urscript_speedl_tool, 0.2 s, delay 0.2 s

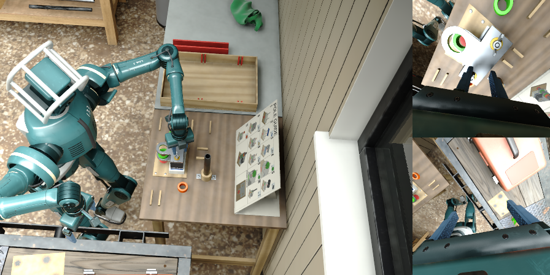R -345 1460 600, 0 100 0, -39 0 -92, 110. L -50 1742 1053, 0 100 0, 94 0 34, 37. Base. Camera 1871, 3 84 54, 100 -4 0

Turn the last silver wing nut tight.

speedl(in_tool([0.000, 0.000, 0.000, 0.00, 0.00, 0.00]), a=5) # right
rq_move(0) # right
speedl(in_tool([-0.050, 0.012, -0.002, 0.00, 0.00, -0.90]), a=5) # left
rq_move(172) # left
set_base([0.000, 0.000, 0.00])
